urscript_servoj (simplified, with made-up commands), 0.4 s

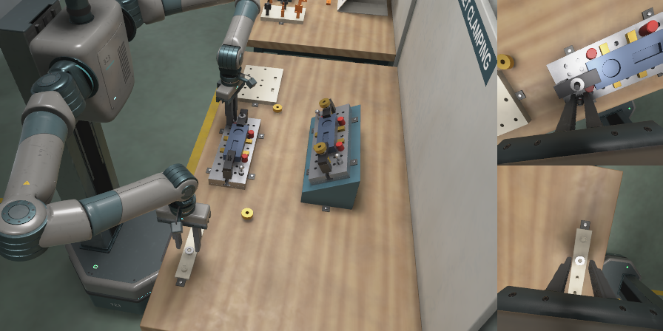R joints 100 76 -111 125 -95 79 -41, 445 -423 898, -1 0 -100, -100 0 1, 42. L joints 96 33 -108 128 -96 75 -101, 455 121 895, 0 0 -100, -26 -97 0, 17. Torso joints 699. Base. Camera 720 -1077 1936, -11 68 -72, 98 17 1
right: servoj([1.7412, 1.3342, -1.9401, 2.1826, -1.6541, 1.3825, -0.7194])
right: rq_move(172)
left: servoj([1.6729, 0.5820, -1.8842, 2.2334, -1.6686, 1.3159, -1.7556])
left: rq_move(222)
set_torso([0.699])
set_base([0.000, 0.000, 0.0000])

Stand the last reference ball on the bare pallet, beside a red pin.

right: servoj([1.7207, 1.3366, -1.9476, 2.1834, -1.6788, 1.3562, -0.7164])
left: servoj([1.6685, 0.5803, -1.8865, 2.2318, -1.6736, 1.3151, -1.7543])
left: rq_move(202)
set_base([0.000, 0.000, 0.0003])
